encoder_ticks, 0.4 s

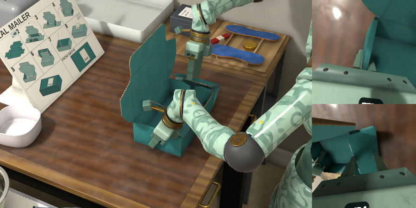R joints 85 21 -79 93 104 -92 105, 526 0 93, 4 31 -95, -12 -94 -31, 51. L joints 69 58 -76 108 67 -73 70, 565 283 22, 46 -5 -89, -11 -99 -1, 9. Torso joints 212. Base. Camera 169 1358 1101, 26 -73 -63, -94 -33 -1
3016,2283,1147,3111,3227,1000,3243,51,2832,2705,1186,3275,2805,1222,2848,9,212,0,0,2048

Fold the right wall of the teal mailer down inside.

2986,2323,1163,3136,3205,1033,3209,79,2817,2706,1185,3272,2767,1247,2853,7,211,0,0,2048
